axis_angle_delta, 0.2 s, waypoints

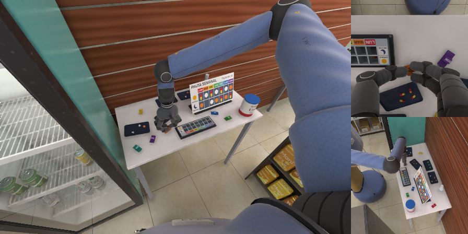R 638 -87 36, 1 0 -100, -13 99 0, 4, tips 0 -15 158, 15 10 160, -15 13 160. Base. Camera 134 -21 684, 66 -14 -74, -21 -98 0

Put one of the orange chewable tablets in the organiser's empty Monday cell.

position: -1.5 -5.2 -0.3; rotation: -0.18 0.25 0.95 1.8; gripper: 0.2; thumb: 0.0 0.1 -0.1; index: 0.0 0.0 0.0; middle: 0.0 -0.2 -0.1
base: 0.0 0.0 0.0
